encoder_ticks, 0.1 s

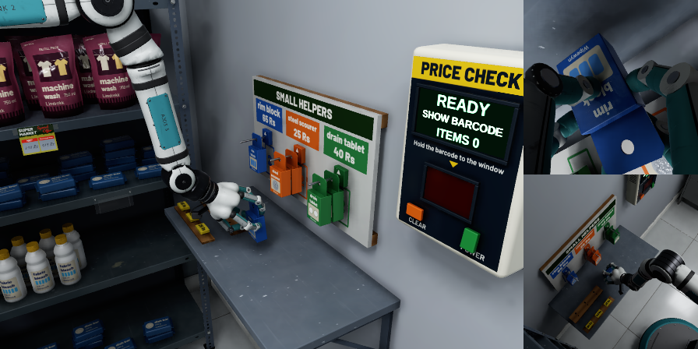R joints 12 79 92 -2 -41 0, 697 -124 102, 75 -13 -65, 64 -11 76, 38, tips 0 -28 145, 32 -10 147, 16 22 145, -15 22 144, -34 -10 147. Torso joints 981. Base. Camera 119 -956 663, 54 74 -40, 80 -60 -3
2180,2943,3097,2021,1586,2053,38,0,-28,145,32,-10,147,16,22,145,-15,22,144,-34,-10,147,981,0,0,2048

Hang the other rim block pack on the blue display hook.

2137,2886,3145,2064,1605,2044,24,0,-24,143,18,-7,141,14,17,142,-14,17,142,-19,-7,141,981,0,0,2048
